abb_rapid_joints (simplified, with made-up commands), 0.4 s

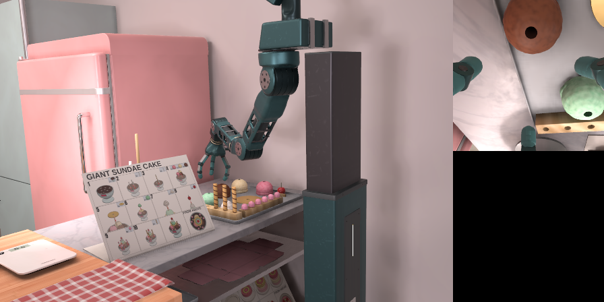R joints 26 36 76 -6 -71 -157, 591 -233 114, 11 12 -99, -70 71 1, 105, tips 0 -61 153, 52 30 153, -53 31 153. Torso joints 751. Base. Camera -756 1314 563, 62 -76 -16, -78 -63 -4
MoveAbsJ [25.8,35.8,75.8,-5.8,-71.5,-157.1], v10, fine, tool0;
g_MoveTo 105.4;
Set_thumb [0.0,-60.8,152.6];
Set_index [52.4,30.3,152.6];
Set_middle [-53.5,30.9,152.7];
Set_torso [751.0];
Set_base [0.0,0.0,0.0];

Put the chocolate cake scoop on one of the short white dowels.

MoveAbsJ [30.9,36.2,67.8,-2.5,-63.1,-160.9], v150, fine, tool0;
g_MoveTo 105.8;
Set_thumb [0.0,-61.0,152.6];
Set_index [52.8,30.3,152.6];
Set_middle [-53.1,30.9,152.7];
Set_base [0.2,0.0,0.0];
